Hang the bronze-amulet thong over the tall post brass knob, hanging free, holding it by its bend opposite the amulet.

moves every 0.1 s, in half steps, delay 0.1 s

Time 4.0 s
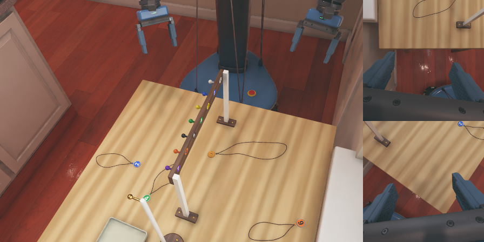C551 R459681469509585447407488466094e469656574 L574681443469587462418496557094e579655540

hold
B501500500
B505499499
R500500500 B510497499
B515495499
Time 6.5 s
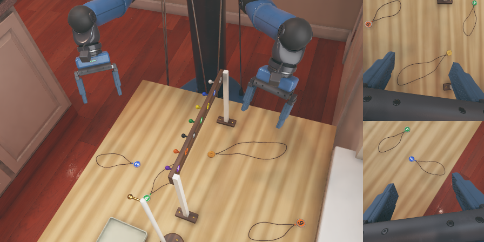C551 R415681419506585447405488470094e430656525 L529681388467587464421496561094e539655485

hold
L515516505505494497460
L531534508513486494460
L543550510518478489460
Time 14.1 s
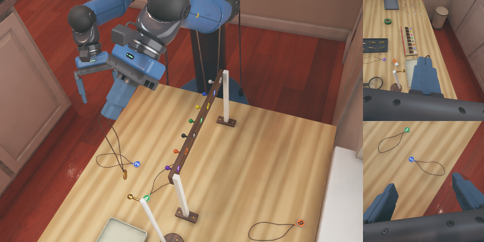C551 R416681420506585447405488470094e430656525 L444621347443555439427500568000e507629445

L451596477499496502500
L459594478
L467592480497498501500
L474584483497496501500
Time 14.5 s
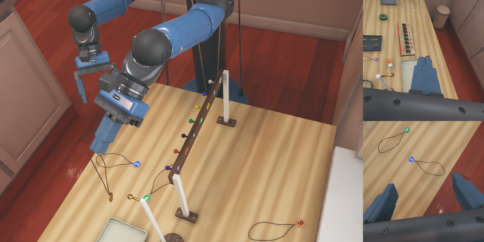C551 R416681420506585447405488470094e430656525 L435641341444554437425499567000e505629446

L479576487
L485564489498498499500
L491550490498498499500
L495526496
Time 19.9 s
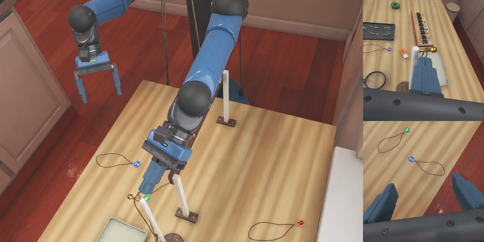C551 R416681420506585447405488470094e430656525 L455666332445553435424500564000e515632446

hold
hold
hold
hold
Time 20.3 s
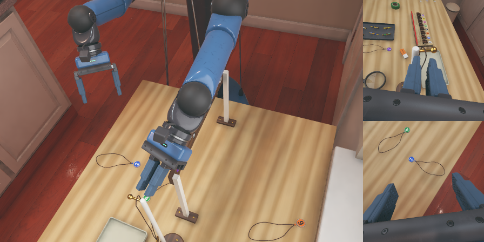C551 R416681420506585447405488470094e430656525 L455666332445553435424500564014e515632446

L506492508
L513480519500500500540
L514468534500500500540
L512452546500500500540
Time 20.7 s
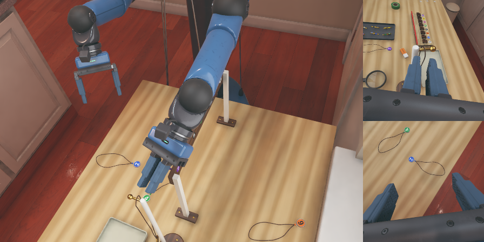C551 R416681419506585447405488470094e430656525 L457663335445553435424500564014e516636450

L503446554500500500540
L493444552500500500540
L488454542500500500540
L486468529500502500540
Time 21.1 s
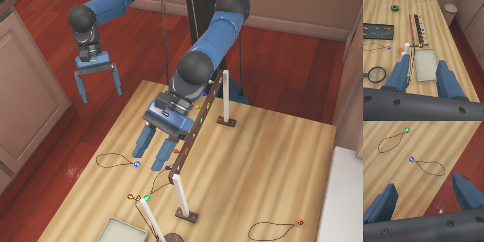C551 R416681420506585447405488470094e430656525 L457651346445553435423500564061e517641457

L490482518
hold
hold
hold
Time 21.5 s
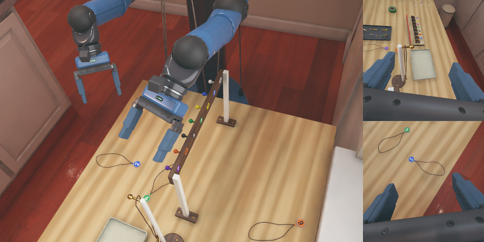C551 R416681420506585447405488470094e430656525 L455648349445553435424500565094e517642458

hold
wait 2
L498498499
hold
hold
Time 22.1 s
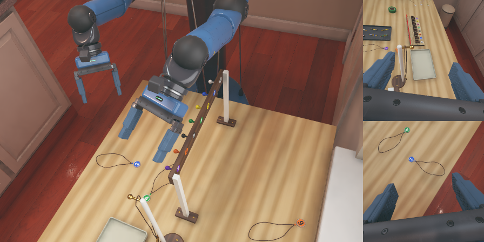C551 R416681420506585447405488470094e430656525 L455648349445553435424500565094e516642457

hold
hold
hold
hold
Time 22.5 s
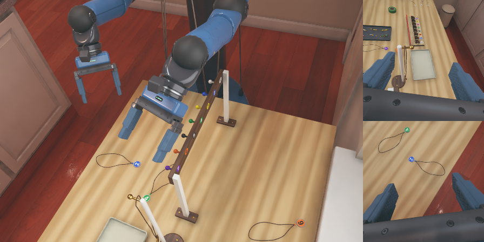C551 R416681420506585447405488470094e430656525 L455648349445553435424500565094e516642458

hold
hold
hold
hold
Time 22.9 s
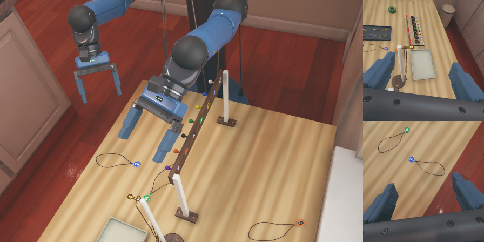C551 R416681420506585447405488470094e430656525 L455648349445553435424500565094e516642458

done
